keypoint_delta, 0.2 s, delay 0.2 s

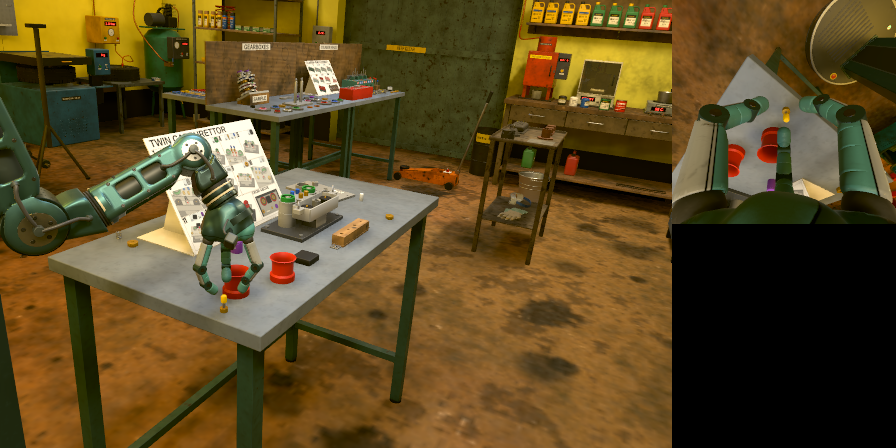R -170 458 887, 0 100 0, -96 0 27, 42, tips 0 -29 153, 25 15 152, -25 15 152. Base. Camera 545, 2 35 94, 100 -7 0

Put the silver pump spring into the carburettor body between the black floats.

R499499500495501500504501498t500500500i501501500m499501500 B436493623
